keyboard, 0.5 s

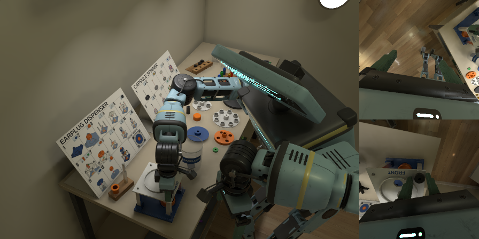R -34 893 672, 0 100 0, -7 0 -100, 34. L 133 691 453, 0 100 1, -23 -1 97, 110. Base. Camera 1048, 0 63 78, 100 -1 0

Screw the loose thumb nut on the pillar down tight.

R> q7 x20
